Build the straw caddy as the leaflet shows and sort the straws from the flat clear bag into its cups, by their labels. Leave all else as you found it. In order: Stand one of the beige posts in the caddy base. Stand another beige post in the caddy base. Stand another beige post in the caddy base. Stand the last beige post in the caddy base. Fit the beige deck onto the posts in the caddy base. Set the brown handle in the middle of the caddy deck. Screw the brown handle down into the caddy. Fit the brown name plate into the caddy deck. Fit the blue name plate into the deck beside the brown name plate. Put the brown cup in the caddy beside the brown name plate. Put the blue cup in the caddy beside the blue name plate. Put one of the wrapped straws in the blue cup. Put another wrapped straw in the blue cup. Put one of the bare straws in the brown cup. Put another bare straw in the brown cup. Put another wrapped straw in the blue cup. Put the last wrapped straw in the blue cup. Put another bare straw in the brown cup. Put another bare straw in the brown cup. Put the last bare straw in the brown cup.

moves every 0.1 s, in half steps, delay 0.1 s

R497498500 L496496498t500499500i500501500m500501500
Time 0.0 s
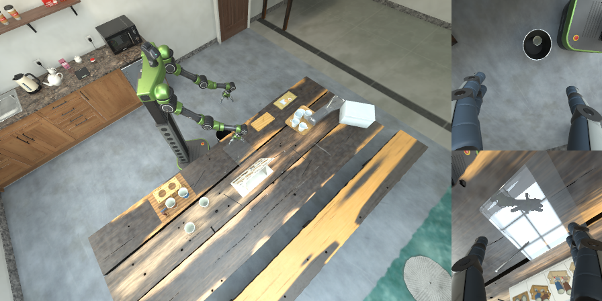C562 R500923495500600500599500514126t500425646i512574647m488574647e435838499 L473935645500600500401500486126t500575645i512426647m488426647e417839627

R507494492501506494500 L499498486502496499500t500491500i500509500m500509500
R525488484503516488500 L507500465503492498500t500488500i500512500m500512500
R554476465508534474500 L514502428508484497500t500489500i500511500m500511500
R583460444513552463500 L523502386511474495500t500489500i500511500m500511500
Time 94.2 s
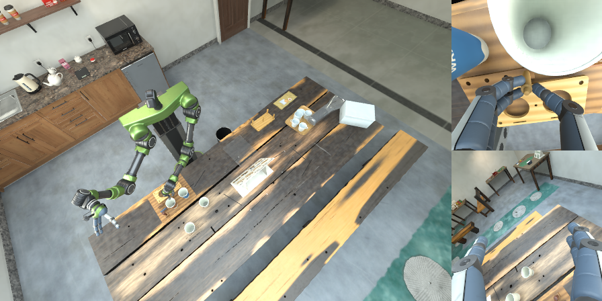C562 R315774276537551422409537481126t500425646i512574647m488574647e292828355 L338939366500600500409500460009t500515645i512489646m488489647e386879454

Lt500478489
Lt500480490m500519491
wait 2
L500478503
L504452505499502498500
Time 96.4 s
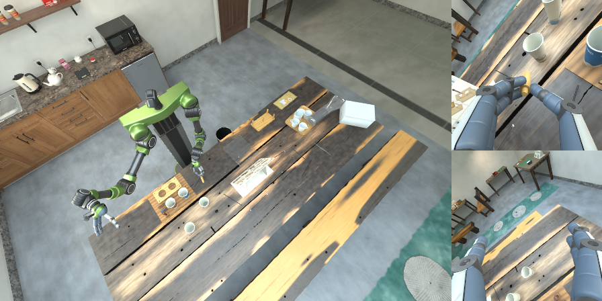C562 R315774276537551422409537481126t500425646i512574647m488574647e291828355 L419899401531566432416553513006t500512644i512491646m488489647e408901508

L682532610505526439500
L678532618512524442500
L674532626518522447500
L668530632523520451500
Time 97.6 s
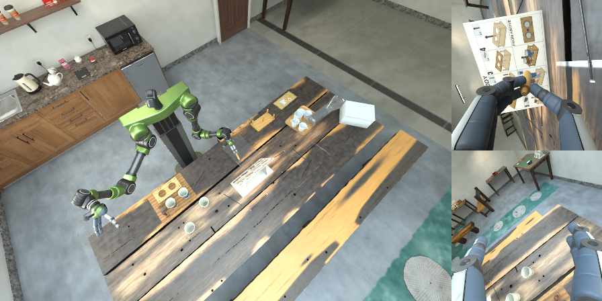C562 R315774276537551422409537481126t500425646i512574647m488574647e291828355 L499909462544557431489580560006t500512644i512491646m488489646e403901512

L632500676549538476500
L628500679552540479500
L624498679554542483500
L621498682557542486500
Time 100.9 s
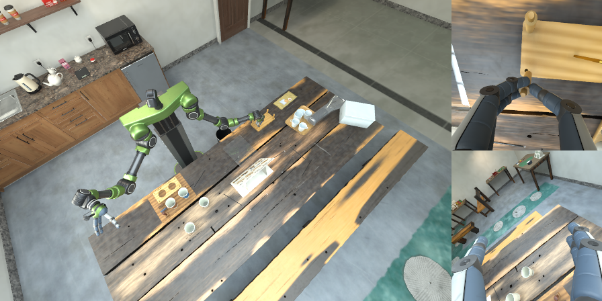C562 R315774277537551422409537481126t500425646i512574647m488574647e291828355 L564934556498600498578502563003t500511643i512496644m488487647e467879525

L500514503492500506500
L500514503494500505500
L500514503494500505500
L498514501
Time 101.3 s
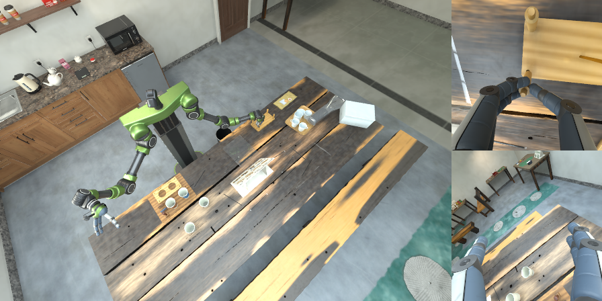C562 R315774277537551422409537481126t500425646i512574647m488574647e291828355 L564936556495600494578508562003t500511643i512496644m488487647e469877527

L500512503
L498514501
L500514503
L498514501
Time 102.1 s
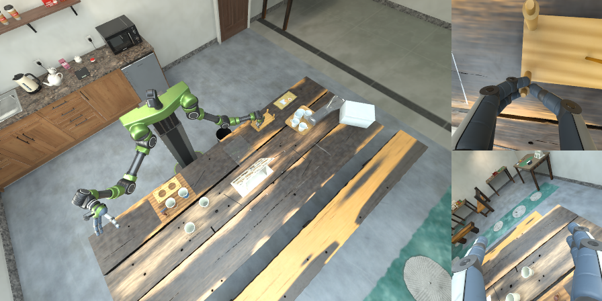C562 R315774277537551422409537481126t500425646i512574647m488574647e291828355 L564940556494600493578509562003t500511643i512496644m488487647e470876528

L498500501
hold
hold
L500500500
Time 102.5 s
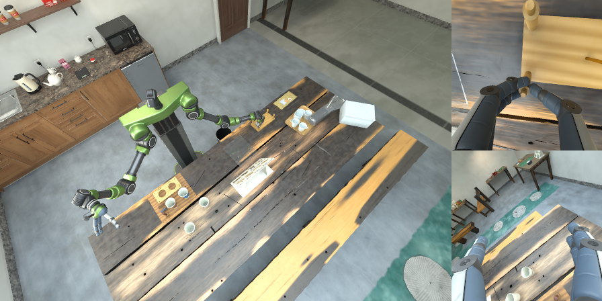C562 R315774276537551422409537481126t500425646i512574647m488574647e291828355 L564940556494600493578509562003t500511643i512496644m488487646e470875528

hold
hold
Lt500489495m500517492
Lt500498499m500503499
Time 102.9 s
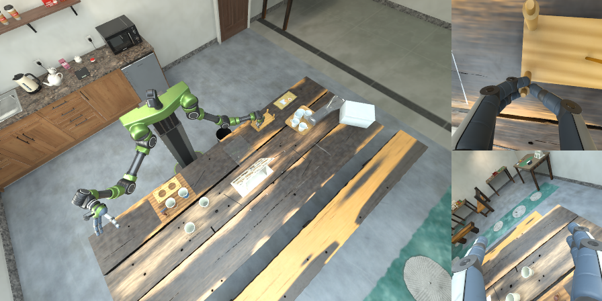C562 R315774277537551422409537481126t500425646i512574647m488574647e291828355 L564940556494600493578509562003t500511643i512496644m488487646e470875528

Lt500501500i500499500m500499500
Lt500502500i500497500m500498500
Lt500503500i500495500m500498499
Lt500507500i500489501m500496499
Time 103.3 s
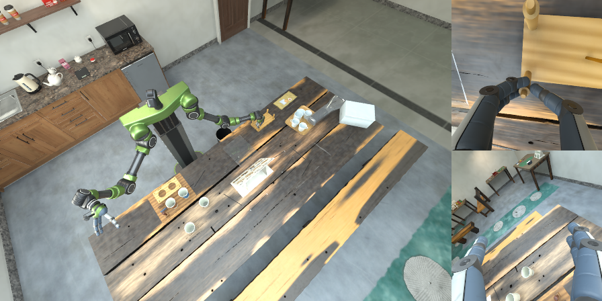C562 R315774277537551422409537481126t500425646i512574647m488574647e291828355 L564940556494600493578509562007t500514644i512496644m488484647e470875528

Lt500511501i500482502m500493500
Lt500508501i500486502m500495500
Lt500503501i500492501m500498500
Lt500500501
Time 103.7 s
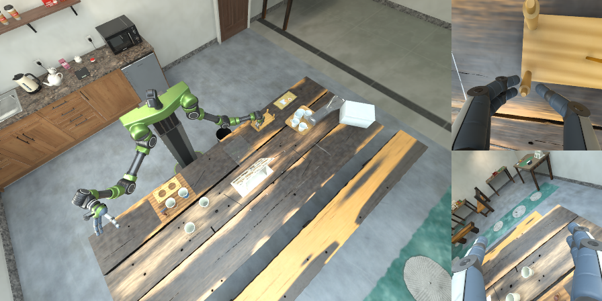C562 R315774277537551422409537481126t500425646i512574647m488574647e291828355 L564940556494600493578509562028t500523645i512480646m488478646e470876528

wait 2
L498492501t500507500i500492500m500493500
L498476501t500514500i500486500m500486500
L495456496
L485436483504498495500i500492500
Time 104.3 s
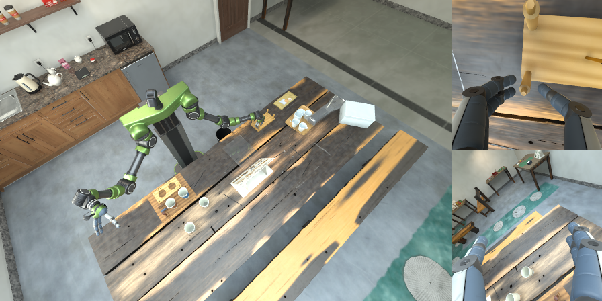C562 R315774277537551422409537481126t500425646i512574647m488574647e291828355 L564940556494600493578509562035t500527645i512475646m488475646e470876527

L468432459510498493500
L439448420510498493500
L414472389509498496500
L398500374506500495500
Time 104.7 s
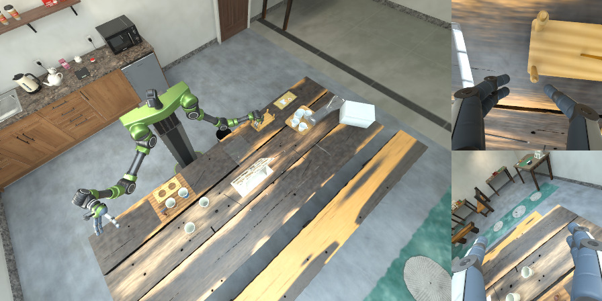C562 R315774277537551422409537481126t500425646i512574647m488574647e291828355 L560930551497600496577504563055t500537645i512464646m488464646e464882523

L400516380
L417520407
L443516435500500500500
L468510466
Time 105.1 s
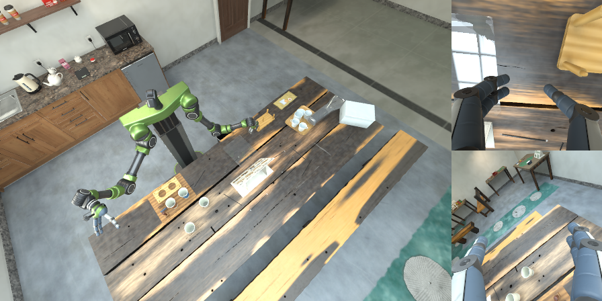C562 R315774276537551422409537481126t500425646i512574647m488574647e291828355 L545930532500600500577500563056t500537645i512464646m488464646e447893514

hold
hold
hold
hold
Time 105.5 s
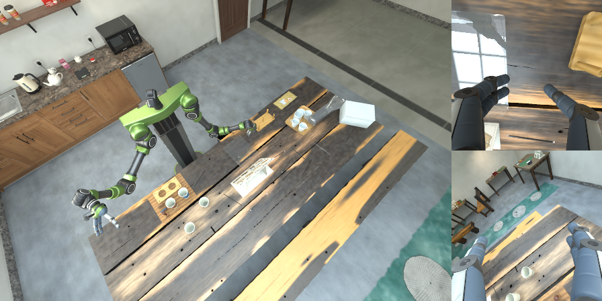C562 R315774276537551422409537481126t500425646i512574647m488574647e291828355 L541931527500600500577500563056t500537645i512464646m488464646e443894513

hold
B500498500
B500495500
B499491500
B498486500
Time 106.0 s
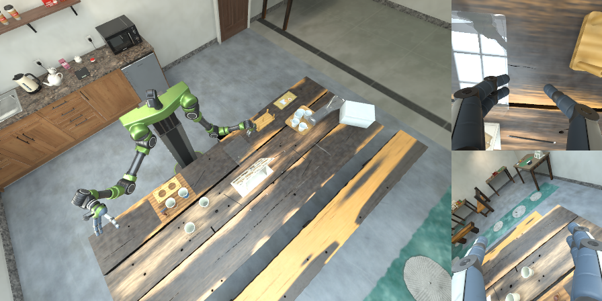C562 R315774276537551422409537481126t500425646i512574647m488574647e291828354 L540932527500600499577501563056t500537645i512464646m488464646e443894512

B498481500
B498477500
B498473500
B497469500
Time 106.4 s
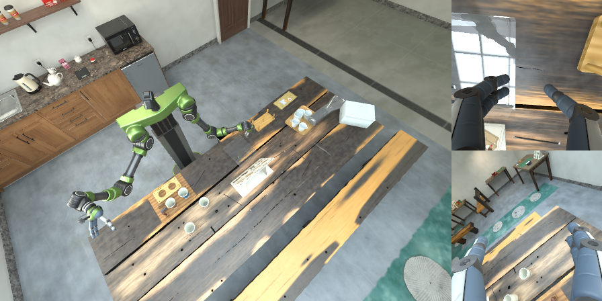C562 R309774272537551422409537481126t500425646i512574647m488574647e285828351 L534932523500600499577501563056t500537645i512464646m488464646e437894508

B497465500
B496461500
B496458500
B495454500
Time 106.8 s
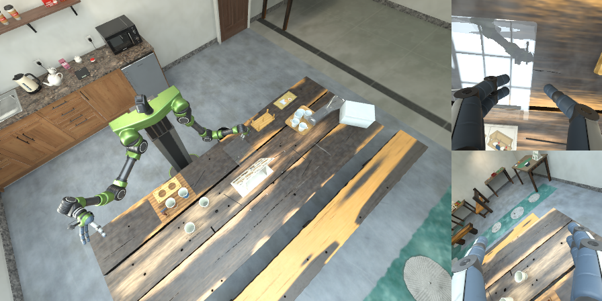C562 R297774264537551422409537481126t500425646i512574647m488574647e273828343 L523932515500600499577501563056t500537645i512464646m488464646e425894501

B495450500
B495447500
B495444500
B495441500
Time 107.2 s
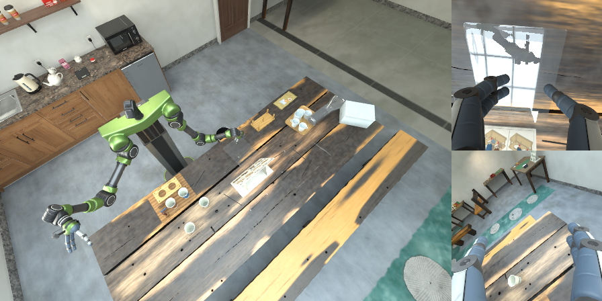C562 R282774255537551422409537481126t500425646i512574647m488574647e256828332 L508932506500600499577501563056t500537645i512464646m488464646e408894490

B494438500
B494436500
B494434500
B494432500
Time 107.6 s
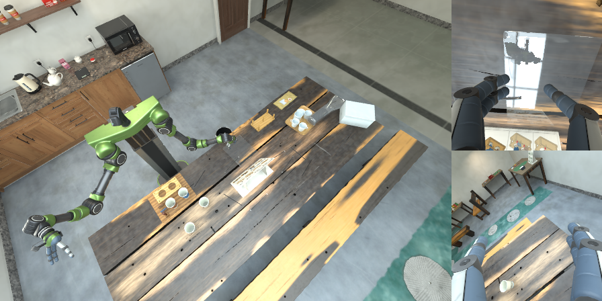C562 R259774239537551422409537481126t500425646i512574647m488574647e235828318 L484932490500600499577501563056t500537645i512464646m488464646e387894476

B493430500
B493428500
B493427500
B493426500
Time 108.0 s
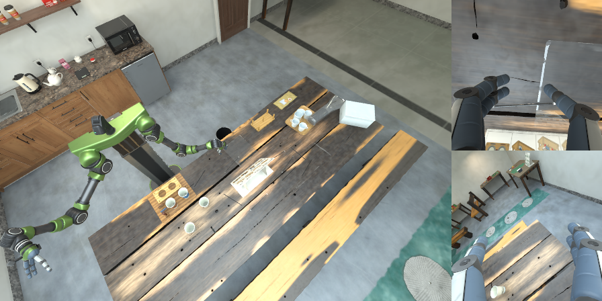C562 R235774223537551422409537481126t500425646i512574647m488574647e211828302 L460932474500600499577501563056t500537645i512464646m488464646e363894460

B493426500
B493425500
B493425500
B493425500
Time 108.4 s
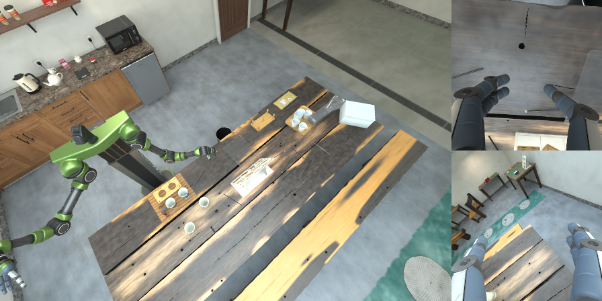C562 R209774206537551422409537481126t500425646i512574647m488574647e185828285 L435931457500600499577501563056t500537645i512464646m488464646e337894443

B493425500
B493426500
B493427500
B493428500
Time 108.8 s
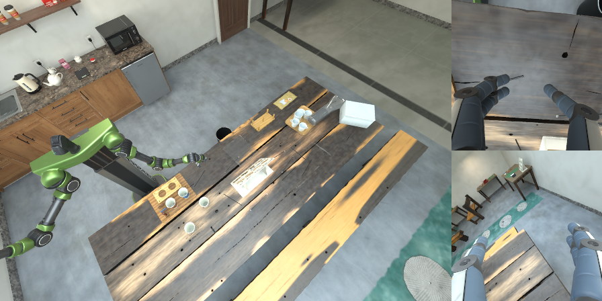C562 R183774189537551422409537481126t500425646i512574647m488574647e159828267 L409931440500600499577501563056t500537645i512464646m488464646e311894425

B494429500
B494431500
B494433500
B494435500
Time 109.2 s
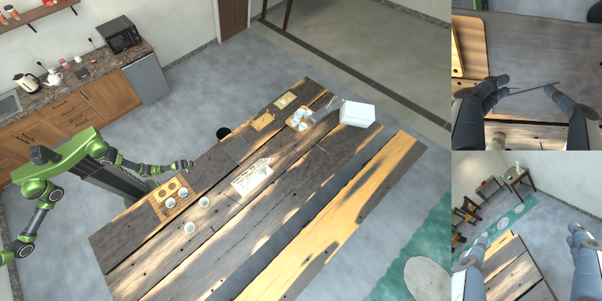C562 R158774173537551422409537481126t500425646i512574647m488574647e135828251 L384931424500600499577501563056t500537645i512464646m488464646e287894409

B494437500
B494440500
B494443500
B495446500
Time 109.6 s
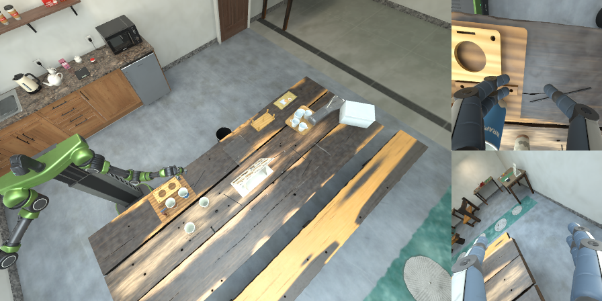C562 R136774158537551423409537481126t500425646i512574647m488574647e113828237 L362931409500600499577501563056t500537645i512464646m488464646e265894395

B495449500
B496452500
B496455500
B496459500
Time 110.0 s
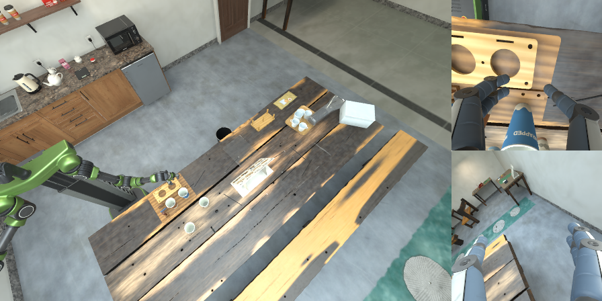C562 R120774147537551422409537481126t500425646i512574647m488574647e095828225 L346931399500600499577501563056t500537645i512464646m488464646e247894383

B496463500
B497468500
B498472500
B498476500
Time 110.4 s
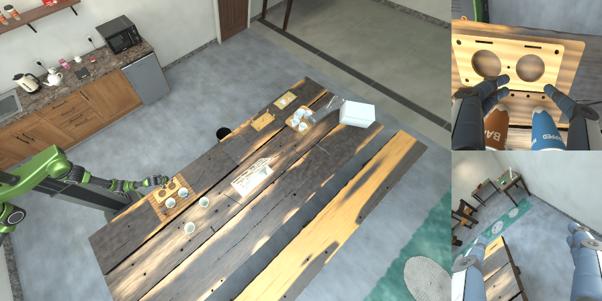C562 R105774137537551423409537481126t500425646i512574647m488574647e082828216 L331931388500600499577500563056t500537645i512464646m488464646e234894374

B498479501
B498484501
B499488500
B500493499
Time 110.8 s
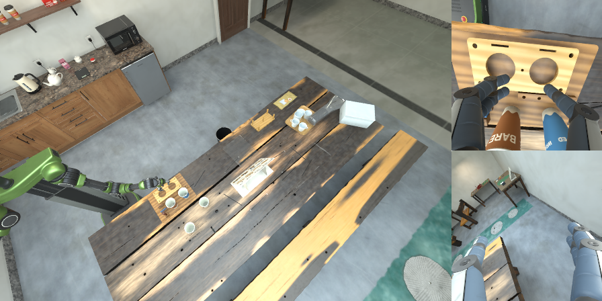C562 R098774132537551423409537481126t500425646i512574647m488574647e075828211 L324931384500600500577500564056t500537645i512464646m488464646e226894369

hold
hold
hold
hold
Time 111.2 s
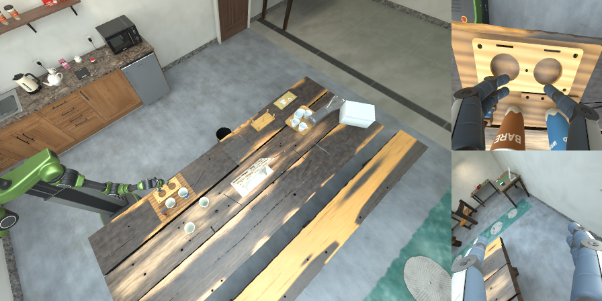C562 R097774131537551423409537481126t500425646i512574647m488574647e073828210 L322931383500600499577501563056t500537645i512464646m488464646e225894368

hold
hold
hold
hold
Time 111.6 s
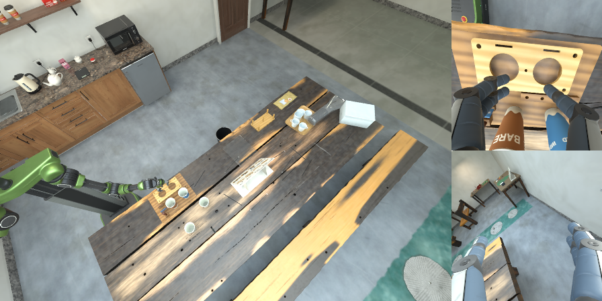C562 R097774132537551422409537481126t500425646i512574647m488574647e073828210 L322931383500600499577501563056t500537645i512464646m488464646e225894368

hold
L498508501
L496516501502500499500
L494528499
